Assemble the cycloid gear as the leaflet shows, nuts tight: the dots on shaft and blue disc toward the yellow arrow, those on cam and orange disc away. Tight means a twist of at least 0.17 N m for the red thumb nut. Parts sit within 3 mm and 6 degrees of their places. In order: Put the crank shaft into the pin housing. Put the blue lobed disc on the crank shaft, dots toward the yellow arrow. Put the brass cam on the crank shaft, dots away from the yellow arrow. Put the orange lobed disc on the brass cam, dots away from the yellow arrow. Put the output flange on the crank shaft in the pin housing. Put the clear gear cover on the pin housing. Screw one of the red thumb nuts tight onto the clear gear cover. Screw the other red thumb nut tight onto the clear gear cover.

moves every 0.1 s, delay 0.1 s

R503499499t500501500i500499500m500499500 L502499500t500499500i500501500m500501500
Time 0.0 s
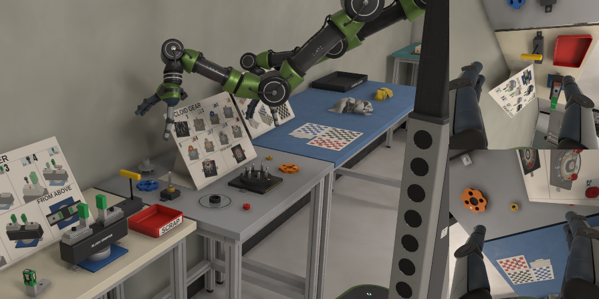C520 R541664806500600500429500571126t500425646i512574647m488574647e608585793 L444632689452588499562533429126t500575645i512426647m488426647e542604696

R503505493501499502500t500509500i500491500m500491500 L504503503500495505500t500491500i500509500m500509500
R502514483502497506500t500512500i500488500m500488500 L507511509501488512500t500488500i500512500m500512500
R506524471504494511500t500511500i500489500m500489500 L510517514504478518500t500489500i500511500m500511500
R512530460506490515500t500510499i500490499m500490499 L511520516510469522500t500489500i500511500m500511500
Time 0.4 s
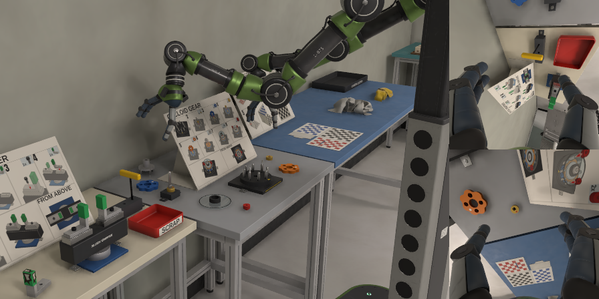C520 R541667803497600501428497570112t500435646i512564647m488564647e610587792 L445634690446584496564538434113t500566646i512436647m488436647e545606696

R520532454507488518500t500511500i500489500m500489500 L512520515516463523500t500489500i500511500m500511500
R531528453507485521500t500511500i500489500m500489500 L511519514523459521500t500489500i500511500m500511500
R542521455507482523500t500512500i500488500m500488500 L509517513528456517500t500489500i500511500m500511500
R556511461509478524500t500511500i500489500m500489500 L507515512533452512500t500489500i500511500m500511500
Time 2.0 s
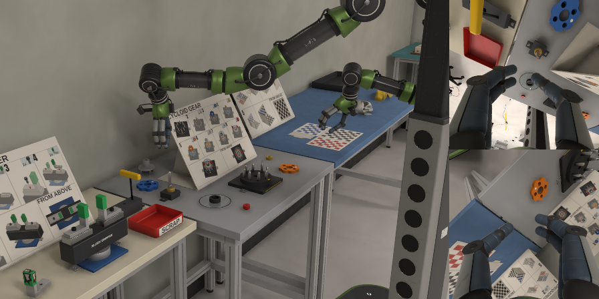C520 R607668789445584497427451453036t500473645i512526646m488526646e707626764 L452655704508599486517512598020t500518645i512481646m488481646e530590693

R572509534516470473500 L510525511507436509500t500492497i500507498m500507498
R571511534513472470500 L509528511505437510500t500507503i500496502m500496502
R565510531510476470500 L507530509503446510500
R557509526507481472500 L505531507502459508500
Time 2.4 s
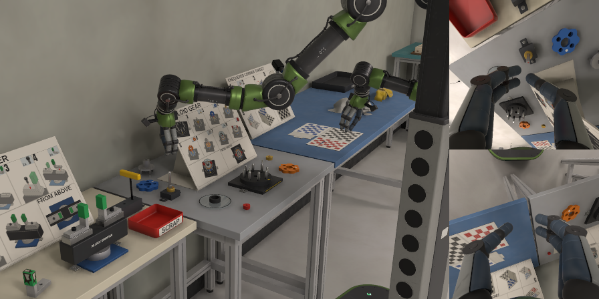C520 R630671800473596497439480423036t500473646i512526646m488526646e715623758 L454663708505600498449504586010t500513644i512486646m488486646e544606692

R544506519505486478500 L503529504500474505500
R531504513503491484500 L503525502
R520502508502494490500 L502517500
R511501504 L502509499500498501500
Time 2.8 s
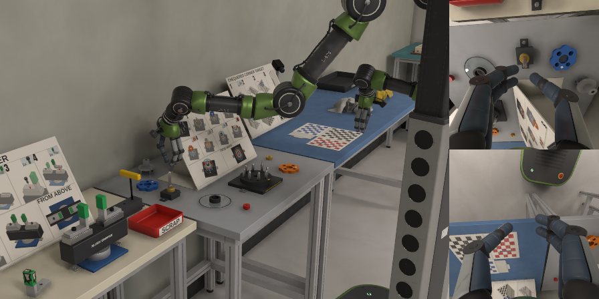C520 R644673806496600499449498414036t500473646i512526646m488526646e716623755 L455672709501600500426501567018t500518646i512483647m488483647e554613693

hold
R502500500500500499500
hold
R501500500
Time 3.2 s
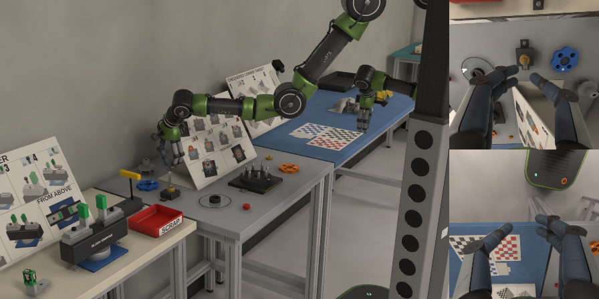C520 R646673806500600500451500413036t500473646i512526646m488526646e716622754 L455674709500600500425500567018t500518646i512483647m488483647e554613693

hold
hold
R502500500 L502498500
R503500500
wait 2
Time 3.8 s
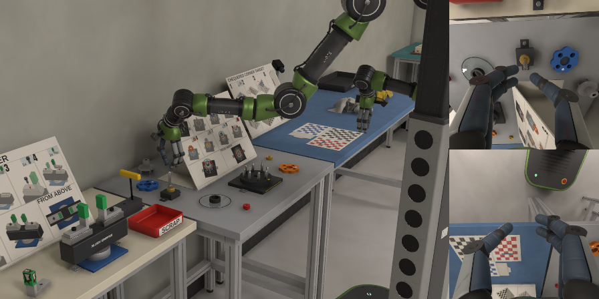C520 R646673806500600500451500413036t500473646i512526646m488526646e716623754 L455674709500600500425500567018t500518646i512483647m488483647e554613693

hold
L502501503500504500500
L502505505500507500500
L502513505
L501520503
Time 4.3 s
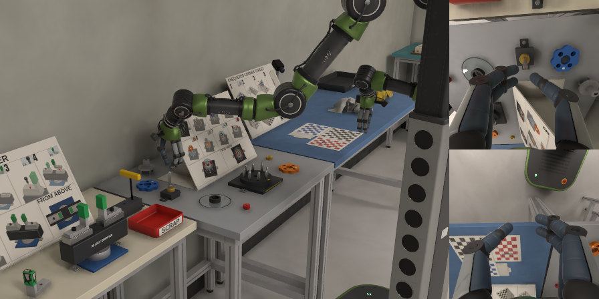C520 R646673806500600500451500413036t500473646i512526646m488526646e716622754 L455674710500600500427500569018t500518646i512483647m488483647e554613694

L501522501
L501519500500501501500
L502515500
L502512500
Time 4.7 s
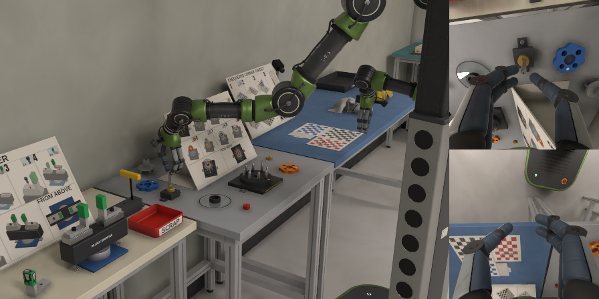C520 R646673806500600500451500413036t500473646i512526646m488526646e716622754 L455681711500600500430500571018t500518646i512483647m488483647e553612694

L502510500
L501507500
L501504500
L501501500
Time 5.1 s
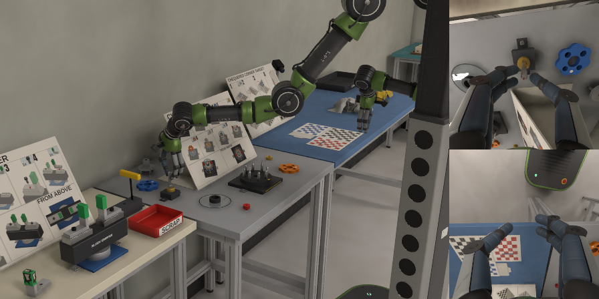C520 R646673806500600500451500413036t500473646i512526646m488526646e716622754 L455685711500600500430500572018t500518646i512483647m488483647e552612694

hold
Lt500496500i500505500m500505500
Lt500495500
Lt500495500i500506500m500506500
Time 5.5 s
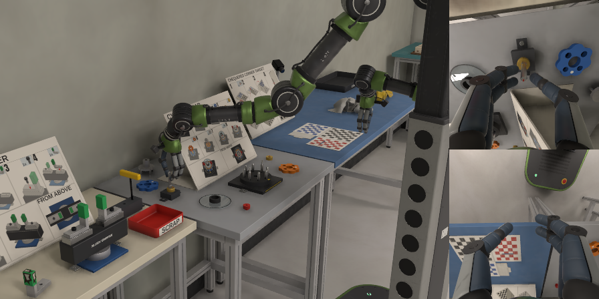C520 R646673806500600500451500413036t500473646i512526646m488526646e716622754 L455686711500600500430500572017t500517646i512483647m488484647e552612694

Lt500495500i500506500m500506500
Lt500495500i500506500m500506500
Lt500495500i500506500m500506500
Lt500499499i500502499m500501499
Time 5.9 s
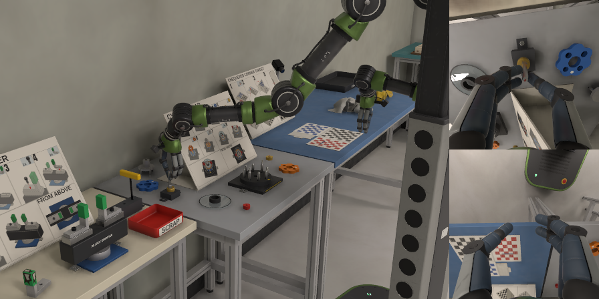C520 R646673806500600500451500413036t500473646i512526646m488526646e716622754 L455686711500600500430500572004t500511646i512490647m488491647e552612694

L501496500t500496498i500505498m500502499
L501493500t500494497i500507497m500503498
L501491500
L501490500t500496498i500506497m500502499
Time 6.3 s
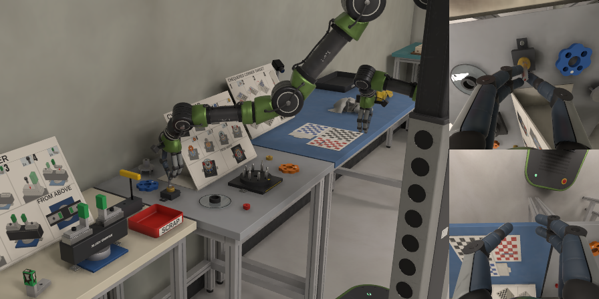C520 R646673806500600500451500413036t500473646i512526646m488526646e716622754 L455685711500600500430500572001t500510645i512490647m488494646e552612694

Lt500498499i500505498m500499500
L502495500
Lm500499500
Lt500497499i500506498m500501500
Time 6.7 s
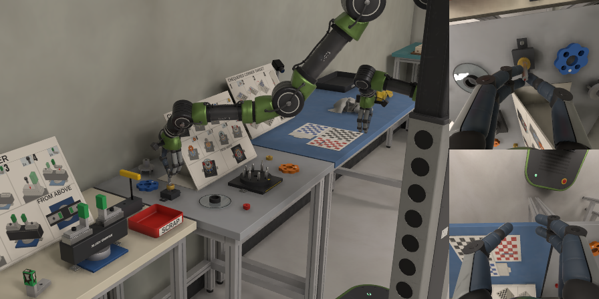C520 R646673806500600500451500413036t500473646i512526646m488526646e716622754 L455683711500600500430500572000t500509645i512490647m488495645e553612694

Lt500496499
Lt500495498i500507497
R501498500 L501496500t500494498i500508497m500502499
R501492500e500492500 L501490500t500495498e499491500
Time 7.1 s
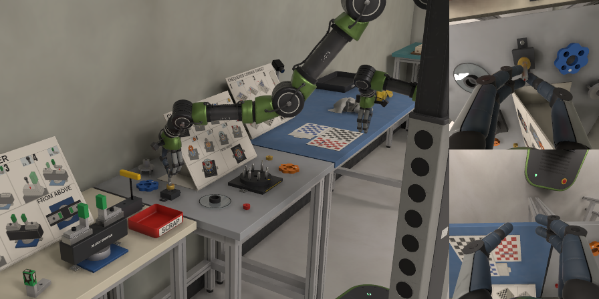C520 R646673806500600500451500413036t500473646i512526646m488526646e716622754 L455683711500600500430500572000t500509645i512490647m488496645e553612694

R501482500e500483500 L501480500e499482500
R501473500e500475500 L501471500e499474500
R502466500e499472500 L502464500e500472500
R502467500e499472500 L502465500e500471500
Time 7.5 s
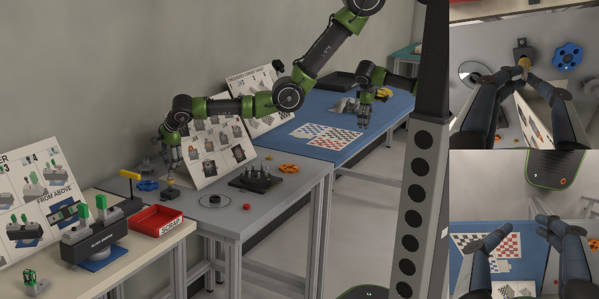C520 R646667806500600500451500413036t500473646i512526646m488526646e716618754 L455677711500600500430500572000t500509645i512490647m488497645e553608694

R502468500e499472500 L502467500e500471500
R501471500e499472500 L501470500e499471500
R501475500e500472500 L501474500e498471500
R501483500e500476500 L501481500e498474500
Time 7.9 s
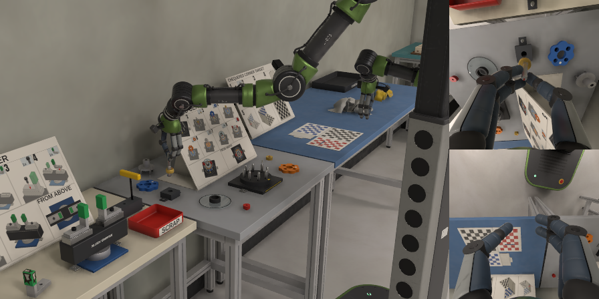C520 R646657806500600500451500413036t500473646i512526646m488526646e716609754 L455667711500600500430500572000t500509645i512490647m488497645e553599694

hold
hold
R502499500
hold
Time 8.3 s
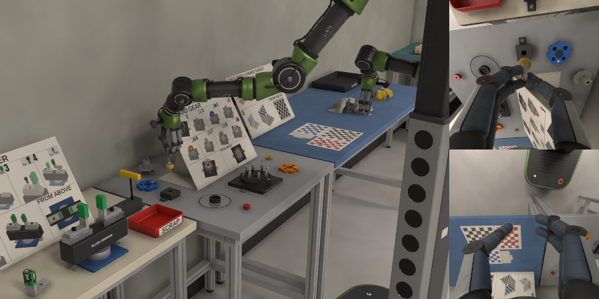C520 R646654806500600500451500413036t500473646i512526646m488526646e716603754 L455664711500600500430500572000t500509645i512490647m488497645e553593694

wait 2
L515496505500503500500
L530494510500508500500
L552491518500516500500
L566488524500524500500
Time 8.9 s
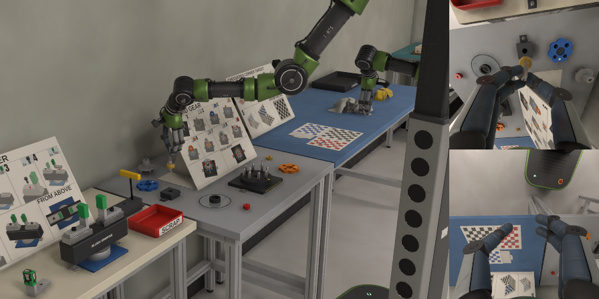C520 R646654806500600500451500413036t500473646i512526646m488526646e716603754 L458663712500600500432500573000t500509645i512490647m488497645e556595694

L576487527500531501500i500509496
L579487528500536501500
L580487528500539500500
L579487528500541500500
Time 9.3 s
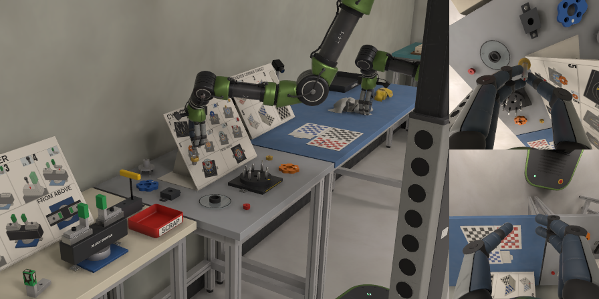C520 R646654806500600500451500413036t500473646i512526646m488526646e716603754 L480660719498600500457499590000t500509645i512490647m488497645e575604694

L579487528501541499500
L579488528501541499500
L579489528501539499500
L578491527501536499500
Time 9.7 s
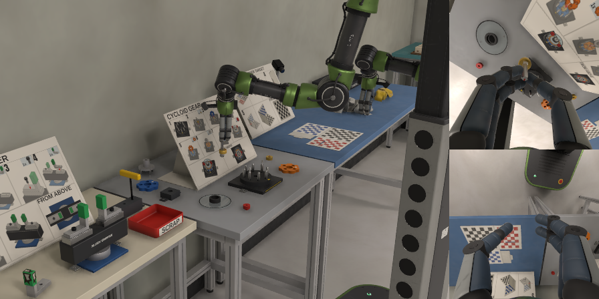C520 R646654806500600500451500413036t500473646i512526646m488526646e716603754 L505656728498600501500499600000t500509645i512491647m488497645e591608694

L569499524501529499500
L556509519501522499500
L537526513500515499500
L521540507500509499500
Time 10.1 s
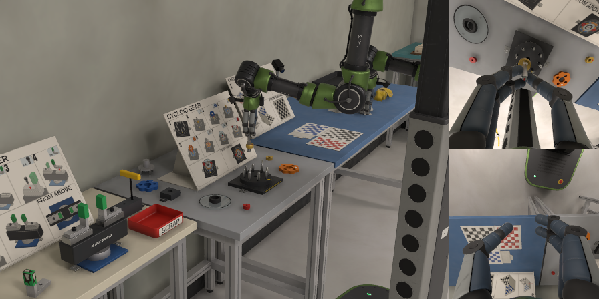C520 R647654806500600500451500413036t500473646i512526646m488526646e716603754 L528655736498600502534499594000t500509645i512491647m488497645e604610692

L509549503
L504549500
L501540499
L501528499
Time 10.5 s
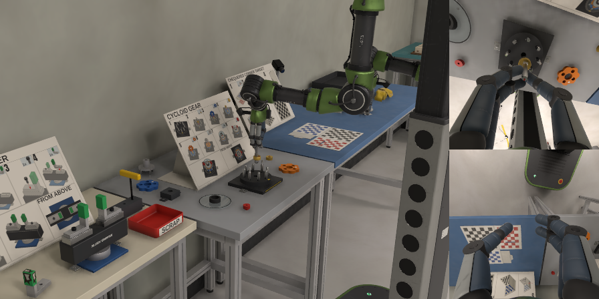C520 R646654806500600500451500413036t500473646i512526646m488526646e716603754 L533669738500600502541499591000t500509645i512491647m488497645e607610691

L501516499
hold
L501503500
hold
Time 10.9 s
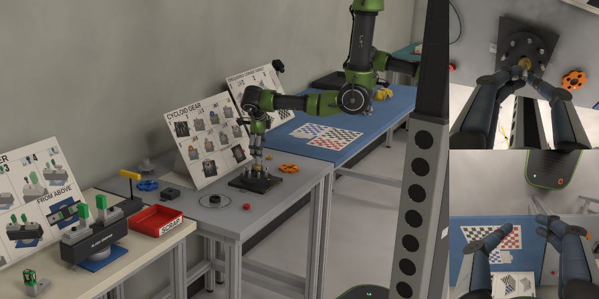C520 R646654806500600500451500413036t500473646i512526646m488526646e716603754 L533676738499600502541498591000t500509645i512491647m488497645e606610691

hold
hold
L501500499499500502500
L501502498498500504500
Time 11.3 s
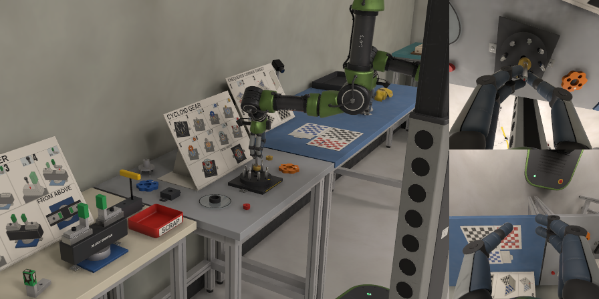C520 R646654806500600500451500413036t500473646i512526646m488526646e716603754 L533677738499600502541499591000t500509645i512491647m488497645e606610691

L502504498
L501504499
L501505500
L501506500
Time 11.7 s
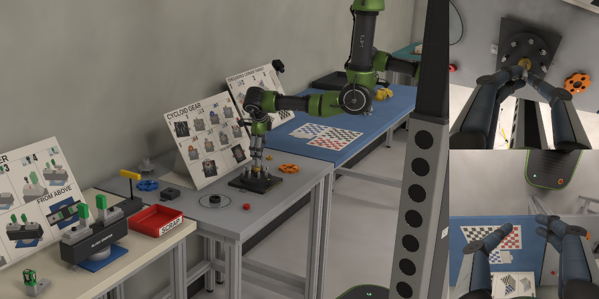C520 R646654806500600500451500413036t500473646i512526646m488526646e716603754 L533678738496600500541501591000t500509645i512491647m488497645e607610691

L501507500
L501508500
L501509499
L501509499
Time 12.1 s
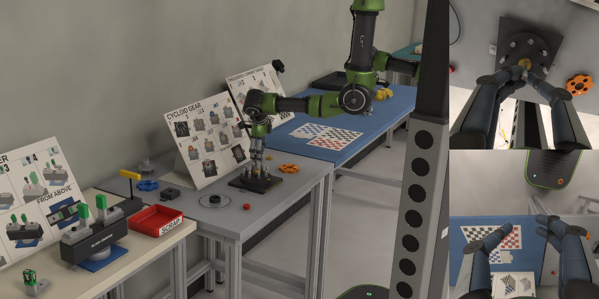C520 R646654806500600500451500413036t500473646i512526646m488526646e716603754 L533680738496600500541502591000t500509645i512491647m488497645e607610691

L500507499
L500505500
hold
hold
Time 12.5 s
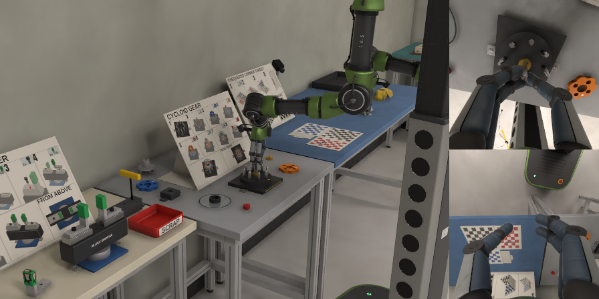C520 R646654806500600500451500413036t500473646i512526646m488526646e716603754 L533683738496600500541502591000t500509645i512491647m488497645e607610691

hold
Lt500497499i500507497
Lt500499500i500503499
Lt500501500i500499500m500499500
Lt500502500i500498500m500497500
Lt500503500i500497500m500496501
Lt500505500i500496500m500495501
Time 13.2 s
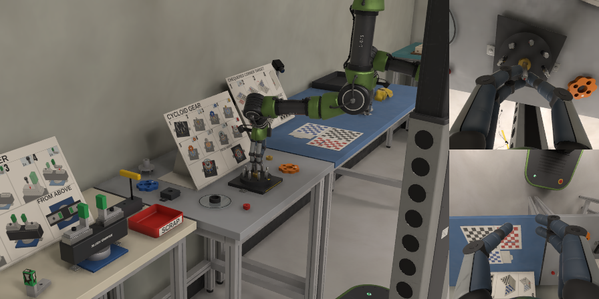C520 R646654806500600500451500413036t500473646i512526646m488526646e716603754 L533683738496600500541502591001t500510645i512489648m488496644e607610691

Lt500508500i500494499m500491501
Lt500506500m500491501
Lm500492501
Li500499500
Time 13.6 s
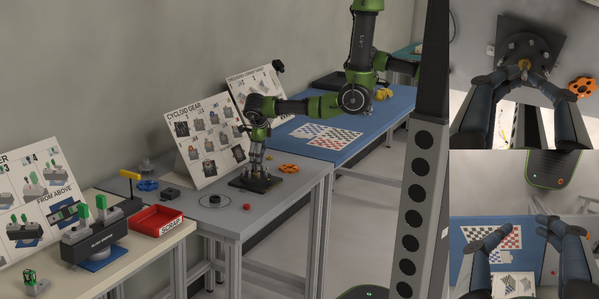C520 R646654806500600500451500413036t500473646i512526646m488526646e716603754 L533683738496600500541502591014t500517645i512484647m488488646e607610691

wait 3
L501500499
hold
hold
L500488499
L500476499t500504500i500496500m500495500
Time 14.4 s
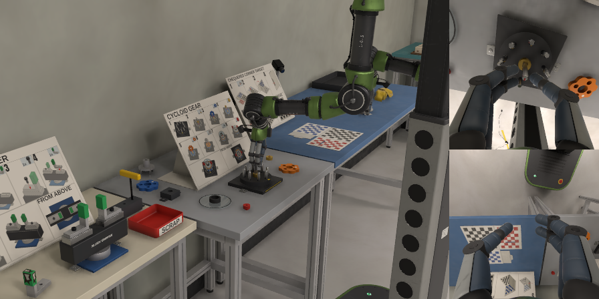C520 R646654806500600500451500413036t500473646i512526646m488526646e716603754 L533684738496600500541502591018t500518645i512483647m488484646e607610691

L500465499500500499500t500513500i500487500m500487500
L501462499500500498500t500520500i500479500m500479500
L501468500500500497500t500526500i500474500m500474500
L501476500500500497500t500523500i500477500m500476500
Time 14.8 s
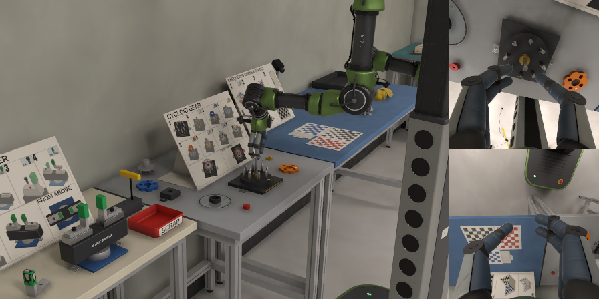C520 R646654806500600500451500413036t500473646i512526646m488526646e716603754 L533673738497600500541501591046t500532646i512469647m488470647e607610691

L500486500500500497500
hold
hold
L501499499
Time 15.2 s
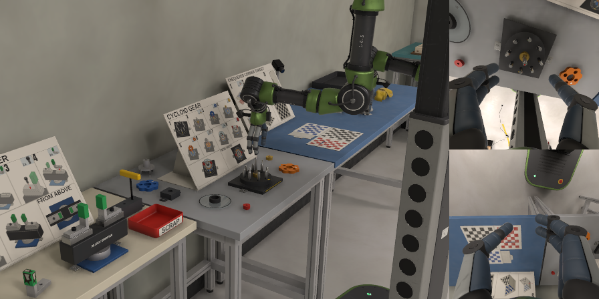C520 R646654806500600500451500413036t500473646i512526646m488526646e716603754 L533669738500600500541500591084t500551646i512451647m488450647e606610691

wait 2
B500503502
B502512507
B503525514
B505539520
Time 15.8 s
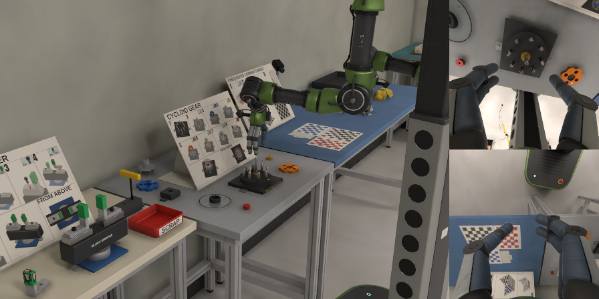C520 R645654806500600499451499413036t500473646i512526646m488526646e714603754 L532668736500600500541500591084t500551646i512450647m488450647e605610690

B506550526
B507557530
B506561533
B506561533
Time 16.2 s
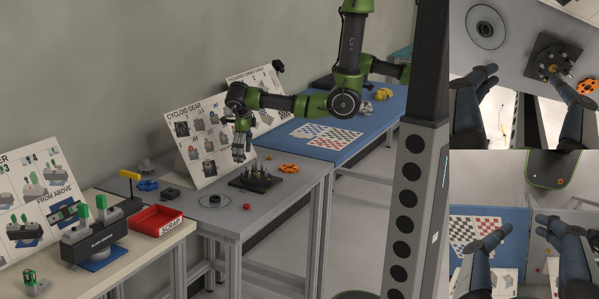C520 R624654792500600500457500410036t500473646i512526646m488526646e696603746 L516669715500600500534500594084t500551646i512450647m488450647e592610674

B506557531
B506550527
B505540522
B503528515
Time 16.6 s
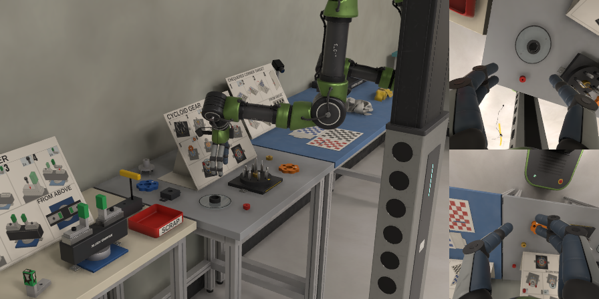C520 R598654773500600500465500406036t500473646i512526646m488526646e676603734 L498669686500600501526499597084t500551646i512450647m488450646e578610653

B502514508
B504504503
B512499500
B523499499
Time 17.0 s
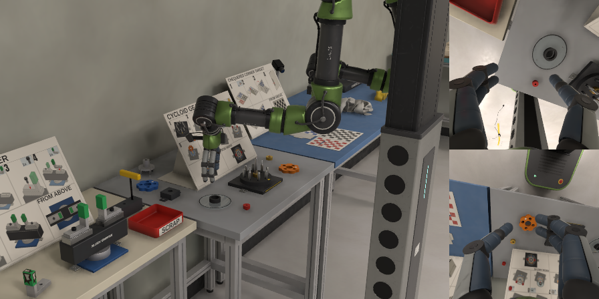C520 R590654767500600500468500405036t500473646i512526646m488526646e669603729 L492669677500600501523499597084t500551646i512450647m488450646e574610646

B534500500
B543501500
B551501500
B557500500
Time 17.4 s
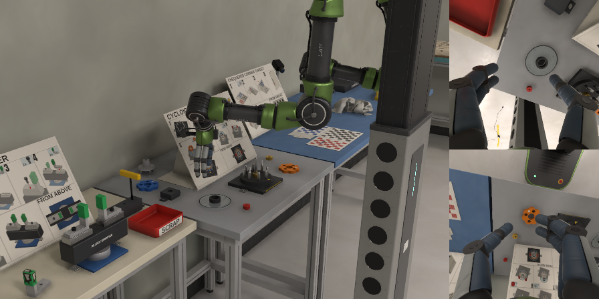C520 R582654774499600500468500405036t500473646i512526646m488526646e658603737 L484668685499600500523500597084t500551646i512450647m488450646e563610654

B561500500
B562500500
B561500500
B558499500
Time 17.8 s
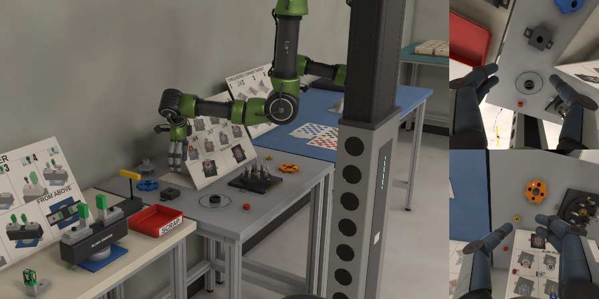C520 R560654788500600500468500405036t500473646i512526646m488526646e638603750 L462669698500600500523500597084t500551646i512450647m488450646e543610667

B553500500
B546500500
B537500500
B527500500
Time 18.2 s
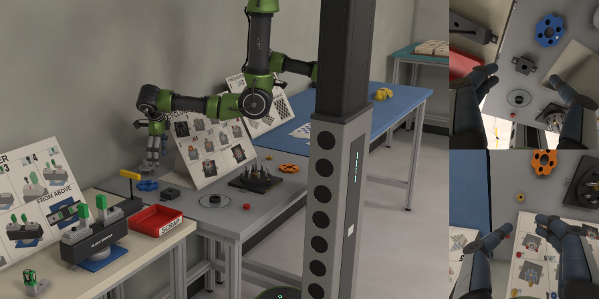C520 R542654801500600499468500405036t500473646i512526646m488526646e620603763 L443669711500600500523500597084t500551646i512450647m488450646e525610679

B516500500
hold
hold
L502499499
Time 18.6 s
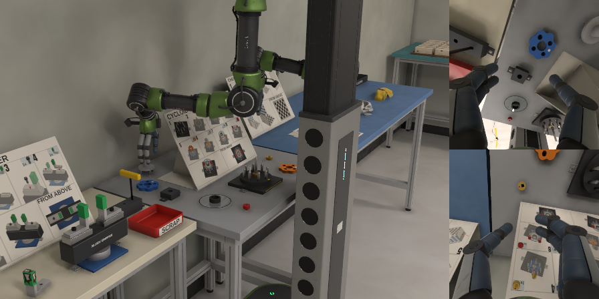C520 R535654805500600500468500405036t500473646i512526646m488526646e614603767 L437669716500600500523500597084t500551646i512450647m488450646e519610684

hold
hold
hold
hold
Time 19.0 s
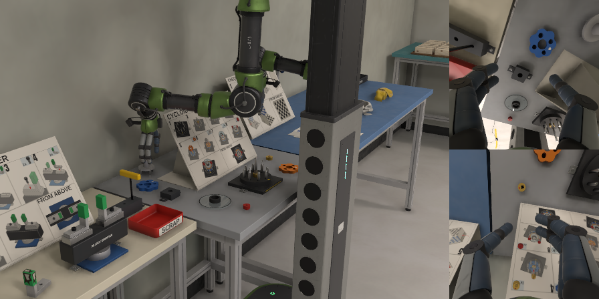C520 R536654804500600500468500405036t500473646i512526646m488526646e614603767 L438669715500600500523500597084t500551646i512450647m488450646e519610684

hold
hold
L496509508500491500500
L489522518500480500500
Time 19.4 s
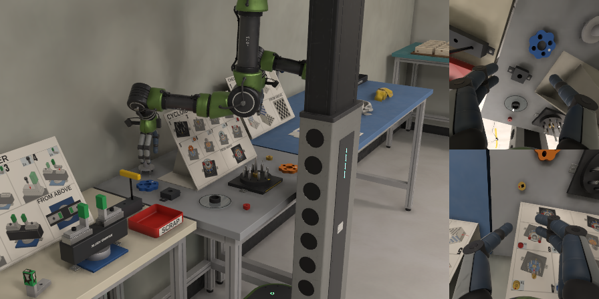C520 R536654805500600500468500405036t500473646i512526646m488526646e614603767 L437669715500600500523500597084t500551646i512450647m488450646e519610684

L480537529500464500500
L477547533500453500500
L480551529500454501500
L486550522501463502500
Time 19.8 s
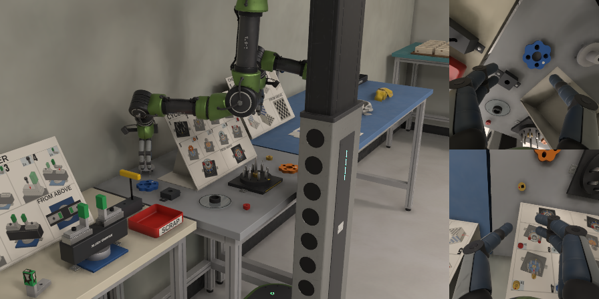C520 R536654805500600500468500405036t500473646i512526646m488526646e614603767 L433678722501600499492501600085t500551646i512450647m488450646e516610684

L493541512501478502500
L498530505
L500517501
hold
